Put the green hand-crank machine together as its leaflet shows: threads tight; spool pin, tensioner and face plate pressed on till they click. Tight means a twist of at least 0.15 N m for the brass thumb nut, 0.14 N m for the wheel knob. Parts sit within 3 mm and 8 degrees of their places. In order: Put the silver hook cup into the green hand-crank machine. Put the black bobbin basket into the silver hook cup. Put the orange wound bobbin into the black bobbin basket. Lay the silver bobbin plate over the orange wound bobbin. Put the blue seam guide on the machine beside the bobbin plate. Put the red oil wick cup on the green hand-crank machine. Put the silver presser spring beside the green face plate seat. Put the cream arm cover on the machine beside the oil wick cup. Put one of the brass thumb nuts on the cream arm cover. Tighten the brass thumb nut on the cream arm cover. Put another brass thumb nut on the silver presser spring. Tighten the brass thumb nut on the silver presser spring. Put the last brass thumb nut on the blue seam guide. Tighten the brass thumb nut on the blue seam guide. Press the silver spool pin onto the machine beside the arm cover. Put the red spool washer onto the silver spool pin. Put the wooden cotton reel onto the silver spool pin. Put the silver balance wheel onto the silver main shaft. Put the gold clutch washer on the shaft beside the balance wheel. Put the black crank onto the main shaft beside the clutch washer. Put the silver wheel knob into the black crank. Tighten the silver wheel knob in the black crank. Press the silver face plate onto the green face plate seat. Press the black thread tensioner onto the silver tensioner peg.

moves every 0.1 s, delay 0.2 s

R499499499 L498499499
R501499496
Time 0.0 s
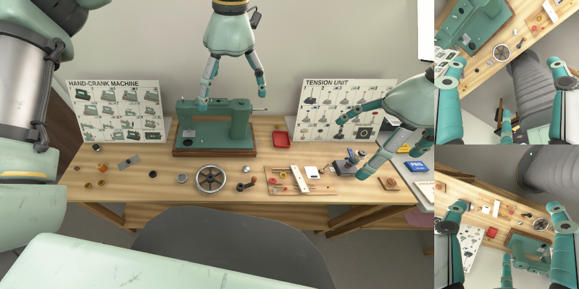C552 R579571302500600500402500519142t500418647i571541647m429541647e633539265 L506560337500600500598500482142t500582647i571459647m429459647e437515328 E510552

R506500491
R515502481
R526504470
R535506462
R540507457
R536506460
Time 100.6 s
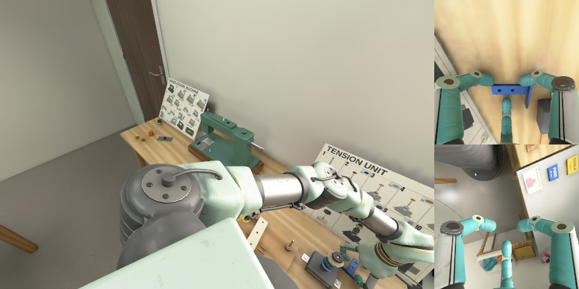C541 R598579179500600500599500489040t500472633i524514633m476514633e579531112 L617678290497600504459502409046t500531633i527485633m473484633e559587311 E565541

Lt500497500i496502500m505503500
hold
Lt500496500i496502500
Lt500494500i496502500m505503500
Li496502500m505503500
Lt500496500i496502500m505503500
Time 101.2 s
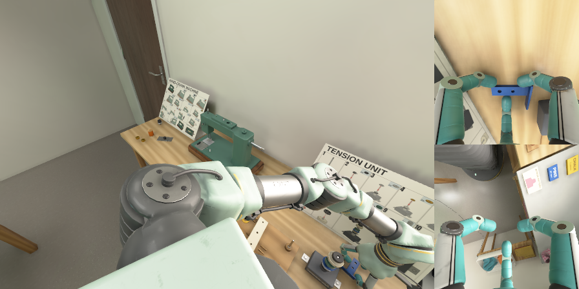C541 R598579179500600500599500489040t500472633i524514633m476514633e579531112 L617678291497600504459502409036t500527633i523487632m478487633e559588311 E565541

Lt500497500i496502500m505503500
Lt500497500i496502500m500500499
Lt500501500i495502500
Li495502500m500500499
Li495502500
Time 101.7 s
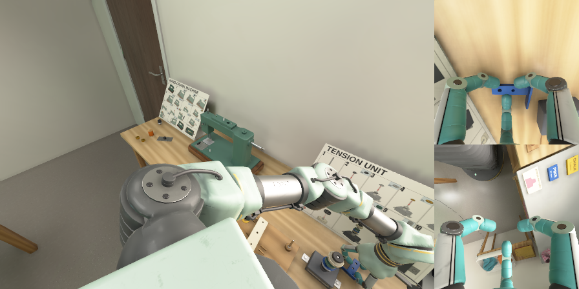C541 R598579179500600500599500489040t500472633i524514633m476514633e579531112 L617678291497600504459502409027t500522633i518490633m481489633e559588311 E565541

Lt500498499i498501498m503501498
Lt500495498i496502497m506503497
Lt500493497i493503495m509505495
Li493503495m509505495
hold
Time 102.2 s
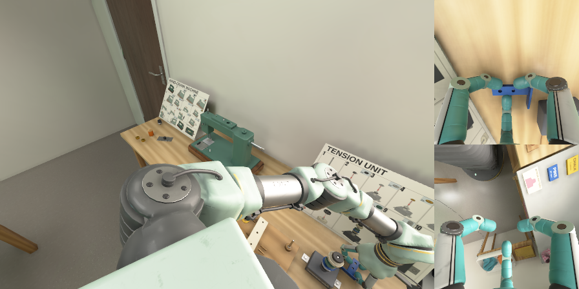C541 R598579179500600500599500489040t500472633i524514633m476514633e579531112 L617678291497600504459502409023t500521632i515493632m481489632e559588311 E565541

Li494500497
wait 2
L498498500
L498495501
L498489501
L497481503
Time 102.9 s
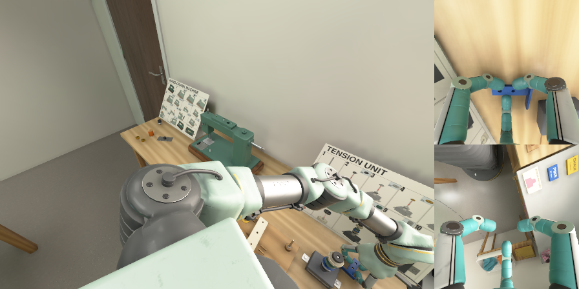C541 R598579179500600500599500489040t500472633i524514633m476514633e579531112 L617678290497600504459502409021t500519632i514495630m481489632e559588311 E565541

L495468507
L492457514
L489448522i495498499m508507495
L485442528
L481440532
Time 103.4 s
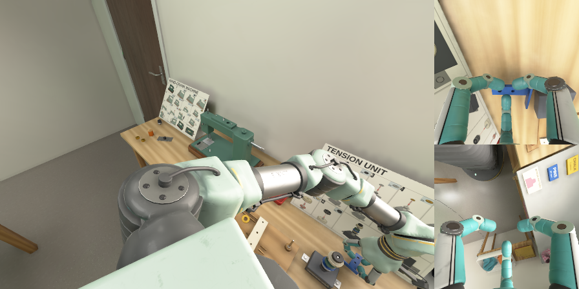C541 R598579179500600500599500489040t500472633i524514633m476514633e578531112 L616668293498600504459503409021t500519632i514495630m481489632e559582317 E565541

L477441535
L471446536e473465544
L464453537
L454466533
L445479527
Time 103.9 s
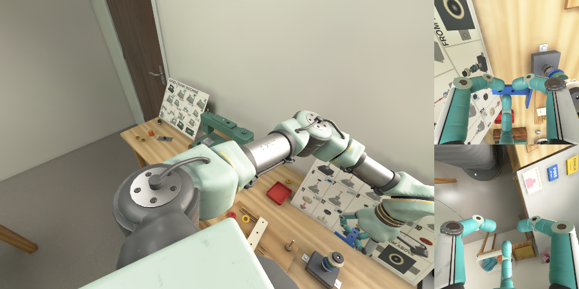C541 R598579179500600500599500489040t500472633i524514633m476514633e578531112 L609646306498600504459503409021t500519632i513495631m481489633e552566334 E565541

L439493517
L440503508
L450507500
L463508497i495497499m509508494
L478505497
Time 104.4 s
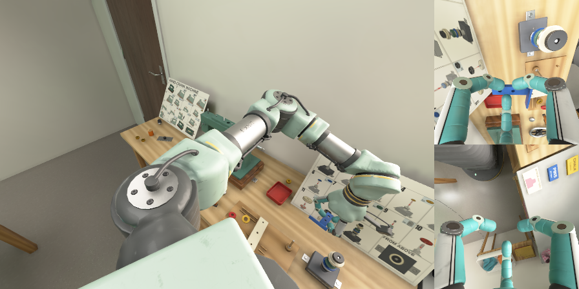C541 R598578178500600500599500489040t500472633i524514633m476514633e579531112 L588641314498600504459503409021t500519632i513495631m481489633e537559351 E565541

hold
hold
hold
hold
B499504504
B496516516
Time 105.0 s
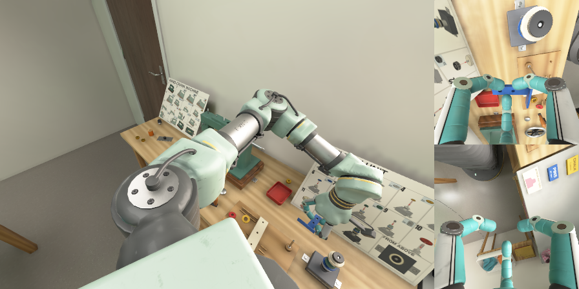C541 R598579179500600500599500489040t500472633i524514633m476514633e579531112 L581643313498600504459502409021t500519632i513495631m480489633e532560354 E565541

B492532532
B488544544
L493500509t500496497i496496499m509508493 B487548549
B488544545
Lt500497498i498495500m508507494 B491533533
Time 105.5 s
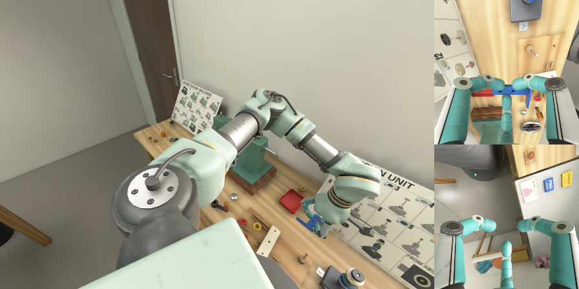C541 R597579180500600501599500489040t500472633i524514633m476514633e577530116 L580643316497600504459503409021t500519632i513495631m480489633e529560358 E565541

Lt500499499i499496501m507506495 B495517517
B498511512
Lm507507494 B499520521
Lm508507494 B498535535
B496546545
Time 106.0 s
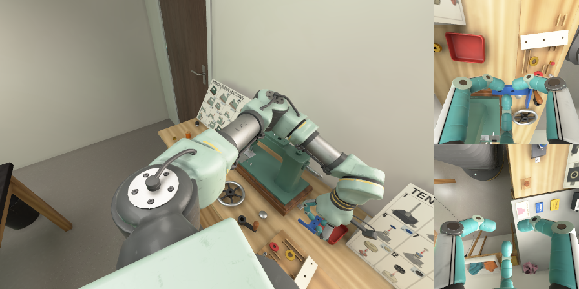C541 R599578177501600500599499489040t500472633i524514633m476514633e580532109 L583642312498600503459502409021t500519631i513495631m480489633e535560352 E565541

B496549547
B496543541
Lt500498499 B498529528
hold
Li498496500m509507493
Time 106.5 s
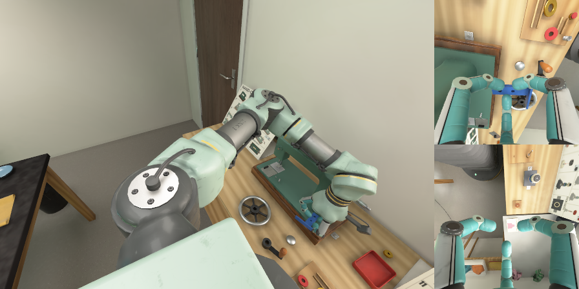C542 R597577179501600498599499490040t500472633i524514633m476514633e580530109 L580644313498600502459501409021t500519631i513495631m481489633e531560351 E565541

Lt500497499i497496500m509508493
hold
hold
hold
hold
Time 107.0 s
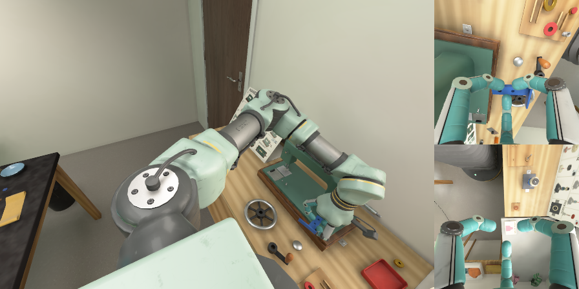C541 R598580179500600501599500489040t500472633i524514633m476514633e577532115 L581642314497600505459503409021t500519631i513495631m481489633e531560358 E565541

hold
hold
hold
hold
hold
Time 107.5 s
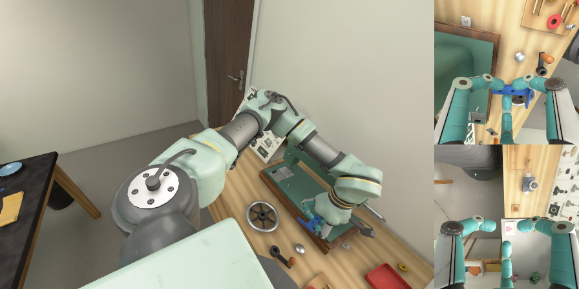C541 R598578178501600500599499489040t500472633i524514633m476514633e579531111 L581643313498600503459502409021t500519632i513495631m480489633e532560353 E565541

hold
L496499502500497500500
L495498501500494499500
L493497501500488499500
L491497502500483499500
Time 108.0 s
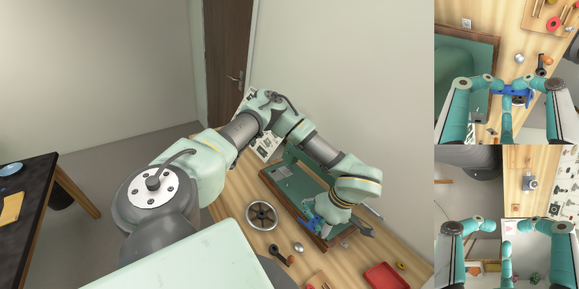C541 R598578179500600500599500489040t500472633i524514633m476514633e579531112 L581643314497600504460502409021t500519632i513495631m480489633e532560354 E565541

L488496503501478499500
L486496504501475498500
L486496504501474498500
L485496505500474498500
L485496505500474498500
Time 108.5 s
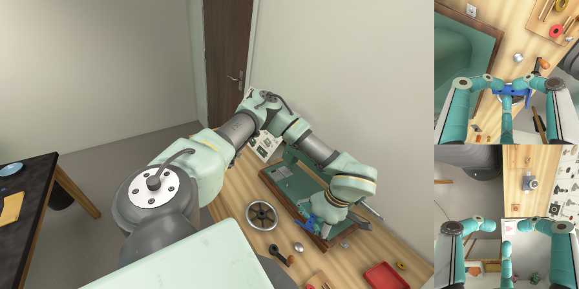C541 R598579179500600500599500489040t500472633i524514633m476514633e579531112 L578642314498600504481503402021t500519632i513495631m480489633e529561357 E565541

L485496505500473498500
L486496505500473499500
L486496505501473499500
L487496506501474499500
L486496506500474498500
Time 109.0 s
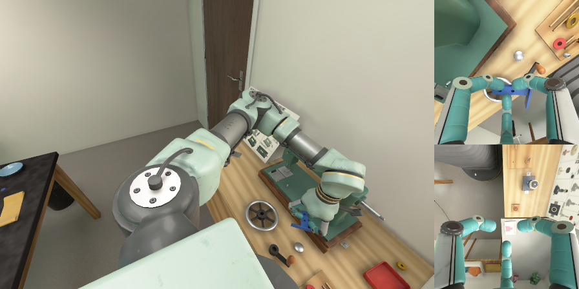C541 R598579178500600500599500489040t500472633i524514633m476514633e579531112 L573641316499600504517504402021t500519632i513495631m480489633e523563360 E565541

L487496507500474498500
L486496507500473498500
L487496507500473498500
L487496507500473499500
L488496508500474499500
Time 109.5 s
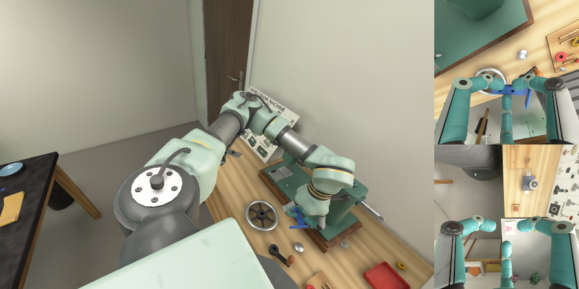C541 R598579179500600500599500489040t500472633i524514633m476514633e579531112 L568640319500600504550503414021t500519632i513495631m480489633e517565362 E565541

L488496508500474499500
L488496509500474498500
L489496509500473498500
L489496509500473498500
L489496510500473498500
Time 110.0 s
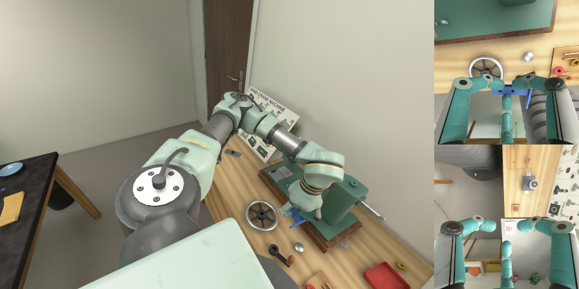C541 R598579179500600500599500489040t500472633i524514633m476514633e579531112 L564639322500600504578502437021t500519632i513495631m480489633e511566365 E565541

L490496510500474498500
L490496511500474499500
L491496511500474499500
L491496512500473499500
L492497512500473498500
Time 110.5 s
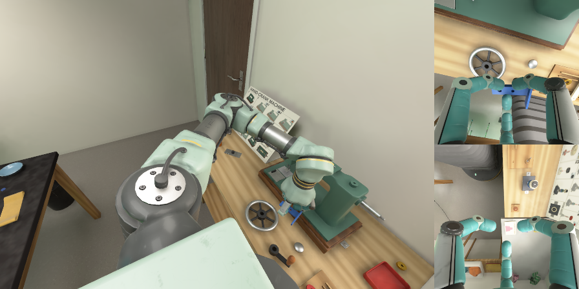C541 R598578179500600500599500489040t500472633i524514633m476514633e579531112 L560637326502600504595500469021t500519632i513495631m480489633e505568367 E565541

L492497512499473498500
L493498512499474498500
L494498512499474498500
L494498513500474498500
L495498513500473498500
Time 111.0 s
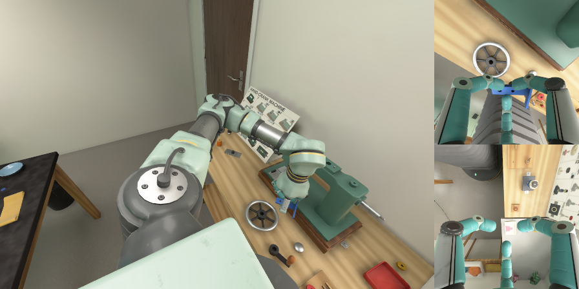C541 R598578179500600500599500489040t500472633i524514633m476514633e579531112 L558637330502600504600498504021t500519632i513495631m480489633e499569368 E565541

L495499513500473498500
L496500513499473498500t500498499m510507493
L497500514499474498500
L498500514499474498500
L498501514499474499500
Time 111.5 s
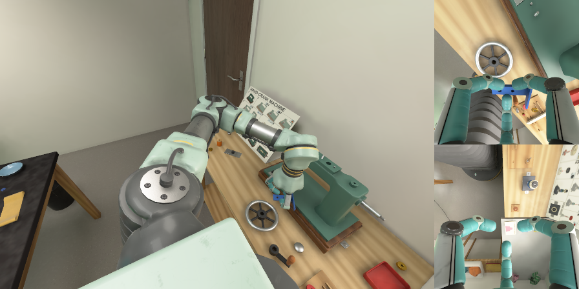C541 R598578179500600500599500489040t500472633i524514633m476514633e579531112 L556637336503600504592496539021t500519632i513495631m481489633e494571369 E565541

L499501513499473499500
L500502513499473498500
R499499499 L502502512499473498500
L503503513499474498500
L503503512499474498500
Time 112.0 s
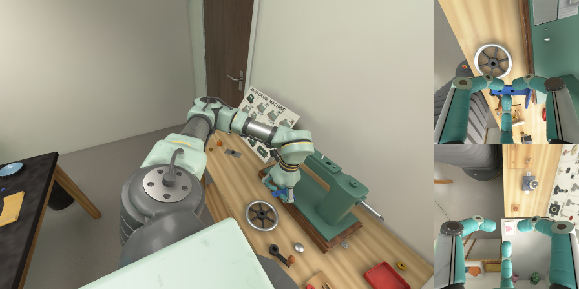C541 R598578179500600500599500489040t500472633i524514633m476514633e579531112 L556637341504600504572495569021t500518632i513495631m481489633e491572369 E565541

L503504512499474498500
L504504512499473498500
L504504512499473498500
L505504511499473498500
L505504511499474498500
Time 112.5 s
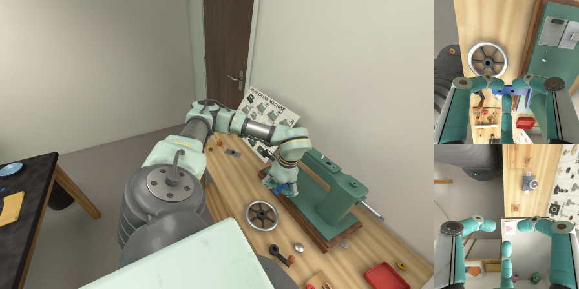C541 R598579178500600500599500489040t500472633i524514633m476514633e579531112 L558639346505600504543495590021t500518632i513495631m481489633e489575369 E565541

L505504510499474498500
L506504510499474498500
L506504510499474498500
L506504510498474498500
L506505510498473499500
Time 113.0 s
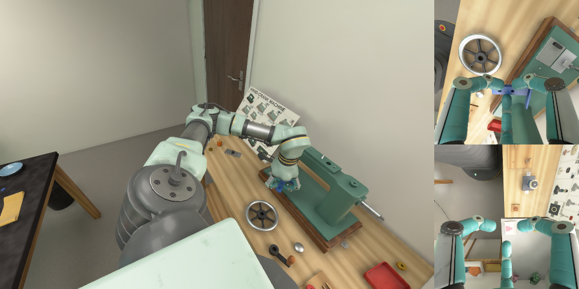C541 R598578178500600500599500489040t500472633i524514633m476514633e579531112 L560641350506600504508496600021t500518632i513495631m481489633e489577368 E565541

L506505510498473498500
L506505510499473498500
L506505510499474498500
L507504510498474498500
L507504510498474498500
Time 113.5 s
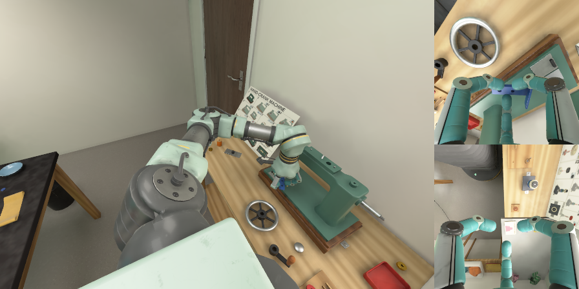C541 R598578178500600500599500489040t500472633i524514633m476514633e579531112 L563644354506600504472498596021t500518632i513495631m481489633e490580367 E565541

L507505510498473498500
L509506511498473498500
L510507512498474498500
L512509514498475499500
L513512515499478499500
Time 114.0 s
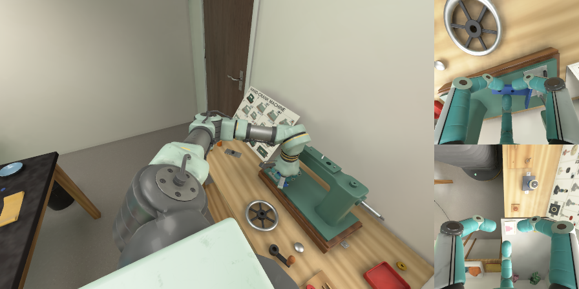C541 R598578178500600500599500489040t500472633i524514633m476514633e579531112 L566646358507600503440502580021t500518632i513495631m481489633e492584366 E565541

L513514513499483499500
L511515510500488499500
L507512506
L504507503
L501503501
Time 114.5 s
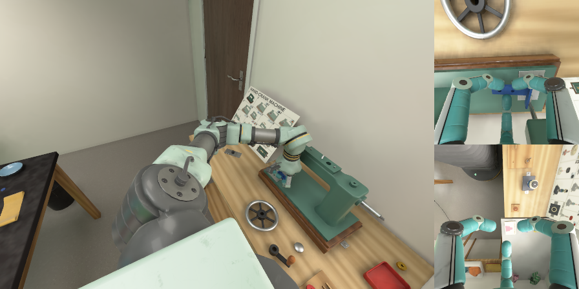C541 R598579178500600500599500489040t500472633i524514633m476514633e579531112 L572651364508600503421504561021t500518632i513495631m481489633e496588363 E565541

hold
hold
hold
hold
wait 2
L500499498
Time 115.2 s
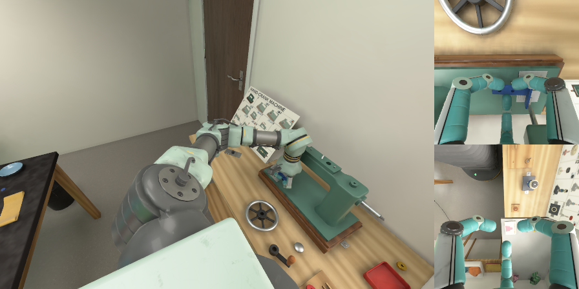C541 R598579178500600500599500489040t500472633i524514633m476514633e579531112 L573653364508600504419504558021t500518632i513495631m481489633e497589363 E565541

hold
hold
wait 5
L500499500499500499500
L501501501499500498500
L502502502499500497500
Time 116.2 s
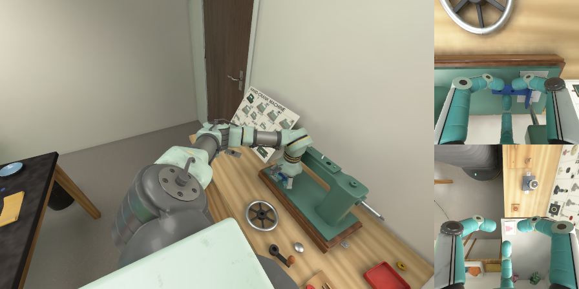C541 R598578178500600500599500489040t500472633i524514633m476514633e579531112 L573653364508600504419504558021t500518632i513495631m481489633e498589363 E565541

L502504503499500497500
L502504504499500496500
L503504504499500496500
L503504504499499496500
L502505502
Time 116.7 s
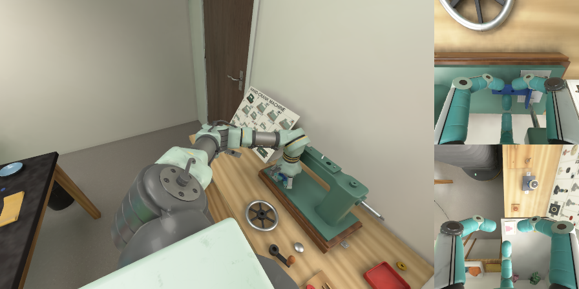C541 R598578178500600500599500489040t500472633i524514633m476514633e579531112 L574655365512599502419508558021t500518632i513495631m481489633e497591362 E565541

L501506501499500498500
L500506500500500498500
L500506501
L500507500
L499507500
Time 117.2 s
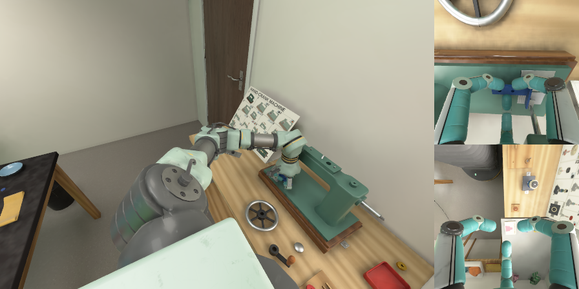C541 R598579178500600500599500489040t500472633i524514633m476514633e579531112 L575657366515599501419512558021t500518632i513495631m481489633e496592362 E565541

L499507500
L499506500
L499506500
L499506499
hold
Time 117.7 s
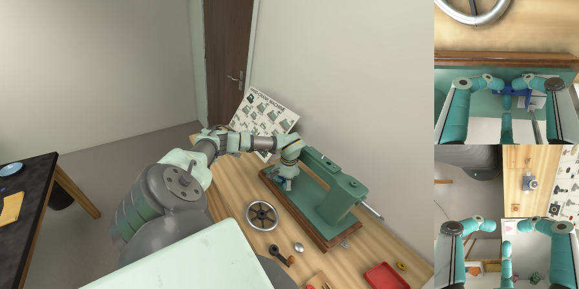C541 R598578178500600500599500489040t500472633i524514633m476514633e579531112 L576661366516599501419512558021t500518632i513495631m481489633e496594361 E565541

hold
hold
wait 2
Lt500499499i498498499m505504496
Lt500500501i500500501m501500500
Lt500502500i501499500m499499500
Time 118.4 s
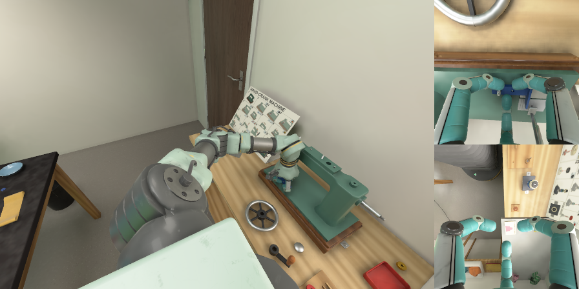C541 R598579178500600500599500489040t500472633i524514633m476514633e579531112 L576662366516599501419512558021t500518631i513495631m481489633e496595361 E565541

Lt500503500i503498500m497498500
Lt500505500i504498500m496498500
Li504498500
Lt500504501m500501500
Lt500503501m501501500
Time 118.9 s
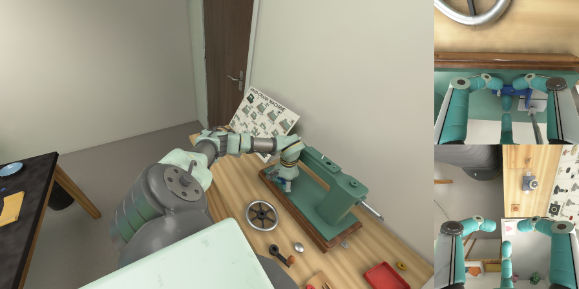C541 R598579178500600500599500489040t500472633i524514633m476514633e579531112 L576662366516599501419512558026t500521631i516493631m478488633e496595360 E565541

Lt500503501
hold
L498498500
L497496499
L494490498t500506502i506496501m498498500
L490481495t500504501i506495501
L487475494t500502501
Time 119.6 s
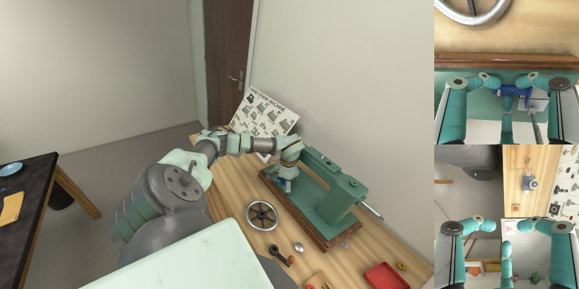C541 R598579178500600500599500489040t500472633i524514633m476514633e579531112 L575662366515599501419512558030t500525631i518492631m478488633e496595361 E565541

L486473494
L489479494t500499500i501498500
L493486497
hold
hold
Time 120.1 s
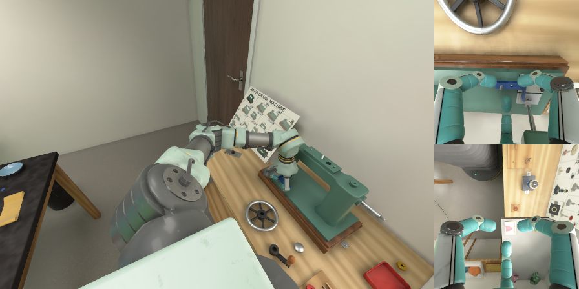C541 R598578178500600500599500489040t500472633i524514633m476514633e579531112 L571654364516599502419512558039t500528633i524487632m476486633e492591363 E565541

hold
hold
hold
hold
L500498492
L501499483
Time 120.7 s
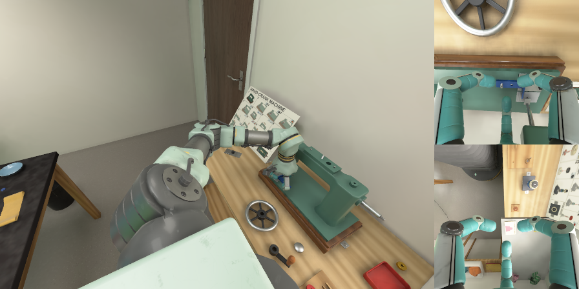C541 R598578178500600500599500489040t500472633i524514633m476514633e579531112 L571653364516599501419512558040t500528633i524486632m476486633e491590364 E565541

L503499466
L503500451
L503500438
L501500430e517512492
L499502426e520513490
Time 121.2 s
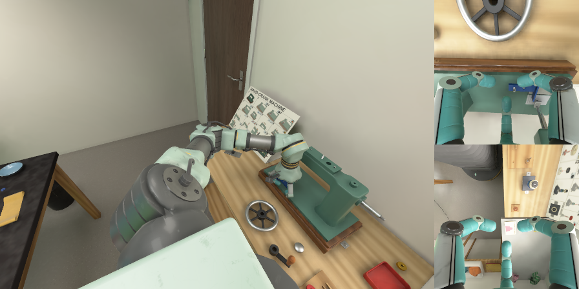C541 R598578178500600500599500489040t500472633i524514633m476514633e579531112 L572653354516599502419512558040t500528633i524486632m476486633e492592363 E565541

L497503426
L497503428
L496504432
L496503445
L497502460
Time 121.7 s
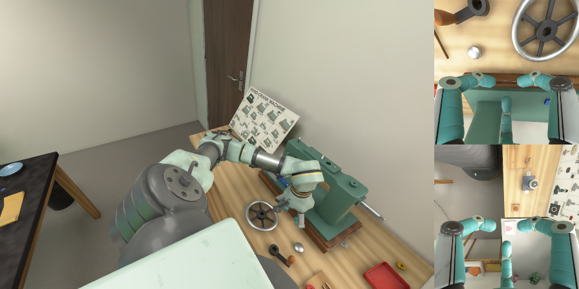C541 R598579178500600500599500489040t500472633i524514633m476514633e579531112 L571654326516599502419512558040t500528633i524486632m476486633e499597359 E565541

L497501477
L498500489
hold
hold
hold
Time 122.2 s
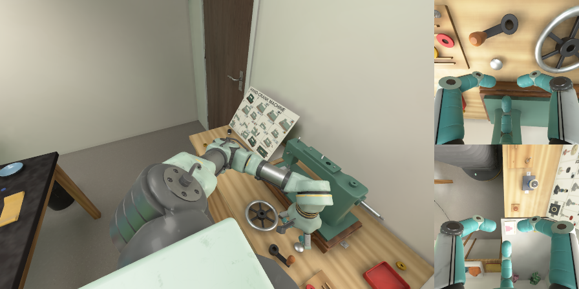C541 R598579178500600500599500489040t500472633i524514633m476514633e579531112 L570655313516599502419512558040t500528633i524486632m476486633e505601355 E565541

hold
B498500502
B496500503
B497500503
hold
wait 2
